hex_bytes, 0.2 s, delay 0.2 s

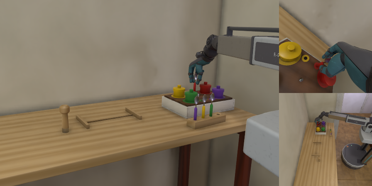R 284 343 1519, -1 100 0, -48 -1 88, 24, tips 15 28 122, 24 67 123, 7 67 123, -9 30 75, -18 31 65. Base. Camera 464, 0 26 97, 100 -2 0

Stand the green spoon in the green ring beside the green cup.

8117CD6D9800800800A957FE8348008007CD8018017CC800800800800800800800800800800
